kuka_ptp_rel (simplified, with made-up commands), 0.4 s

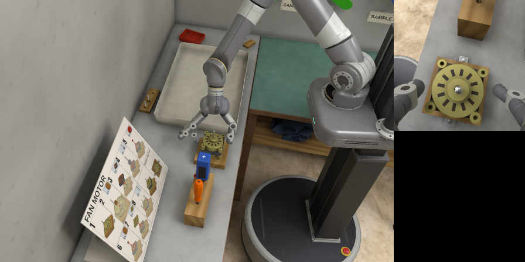R joints 41 46 33 118 3 34 -34, 510 45 102, 0 50 -86, 100 0 0, 105, tips 0 -66 176, 30 123 159, 0 63 178, -30 121 160. Torso joints 854. Camera 572 1062 1255, 0 -67 -74, -100 -4 3

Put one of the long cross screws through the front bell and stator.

PTP_REL {A1 0.38, A2 -1.50, A3 0.54, A4 0.36, A5 0.05, A6 1.18, A7 0.01}
GRIP(84.1)
SET_thumb({thumb_x 0.0, thumb_y 12.7, thumb_z 0.2})
SET_middle({middle_x 0.0, middle_y -13.2, middle_z 0.2})
SET_ring({ring_x 0.0, ring_y 0.1, ring_z 0.5})
